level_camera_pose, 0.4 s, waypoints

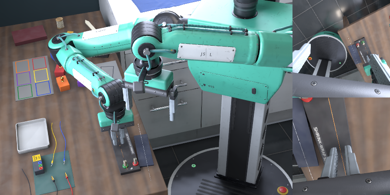R -150 1155 1188, 0 100 1, -97 0 -24, 14. L -28 811 942, 0 100 0, -92 0 40, 110. Camera 1194, -3 63 77, 100 5 0
R462789547500600501403500476014 L493703485500600500408500540110

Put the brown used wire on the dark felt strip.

R462789547500600501403500475000 L493703486500600500408500540110
